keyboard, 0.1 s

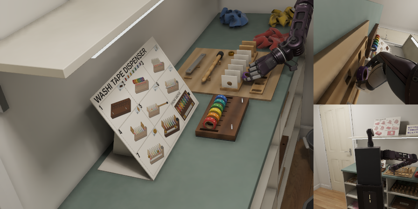R 251 749 1321, -75 52 42, -51 -4 -86, 24, tips 13 13 104, 12 62 105, 6 37 55, -8 33 49, -18 33 44. Base. Camera 785, -7 53 85, 99 14 0

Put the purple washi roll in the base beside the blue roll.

> r1 s2 k2 e1 l1 x15 ring -1 1 -1 little 0 1 -1
